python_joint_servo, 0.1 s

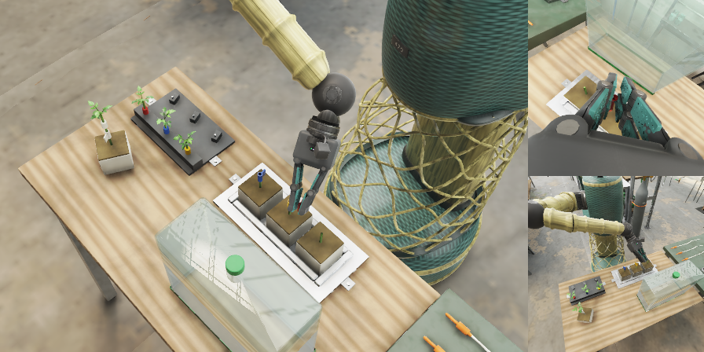R joints 111 14 70 125 45 58 94, 604 226 168, 58 47 -66, 62 -78 0, 10. Torso joints 587. Camera 973 752 1248, -26 -48 -84, -87 49 -1
arm.servo_j([1.940, 0.251, 1.215, 2.189, 0.778, 1.006, 1.643])
arm.gripper.move(0.010)
torso.move(0.587)

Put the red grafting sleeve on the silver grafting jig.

arm.servo_j([1.939, 0.239, 1.217, 2.183, 0.780, 1.012, 1.647])
arm.gripper.move(0.000)
